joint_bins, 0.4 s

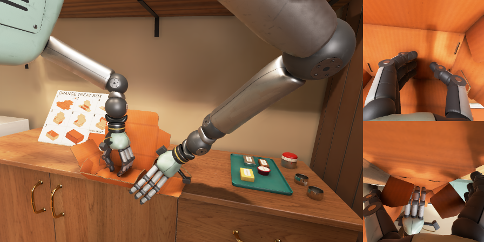R joints 57 55 -104 95 -18 16 -63, 457 -134 22, 11 74 -66, -98 -2 -18, 126, tips 0 -97 130, 23 94 133, 0 94 133, -23 94 134. L joints 77 5 -113 78 -64 -7 69, 486 -5 21, 0 0 -100, 7 100 0, 27, tips 0 23 145, 23 -21 146, 0 -22 147, -23 -22 147. Torso joints 833. Base. Camera -112 -347 354, 96 17 -21, 19 -98 6

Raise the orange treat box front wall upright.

119 129 132 124 139 140 135 255 128 128 128 128 128 128 128 128 128 128 128 128 128 128 128 128 128 128 128 47 128 129 127 128 128 128 128 129 128 128 128 128 128 128 128 128
